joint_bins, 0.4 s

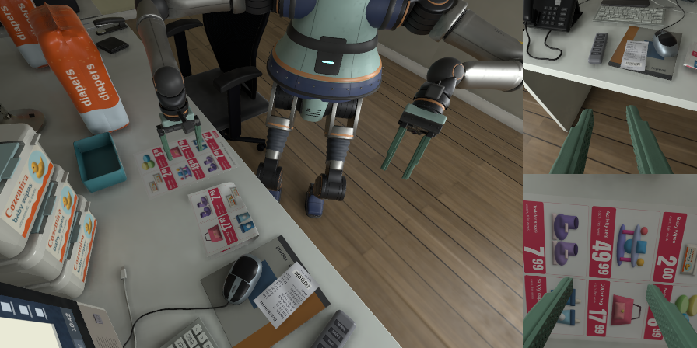R joints 76 70 -90 102 -98 78 -5, 413 -368 40, 1 0 -100, 62 -79 0, 80. L joints 65 62 -68 131 -139 61 52, 494 166 188, 73 -29 -62, -37 -93 -1, 35. Torso joints 279. Camera 944 -69 645, -63 -8 -77, -18 98 4

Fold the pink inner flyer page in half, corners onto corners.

127 128 128 127 127 127 128 255 128 128 128 128 128 128 128 112 128
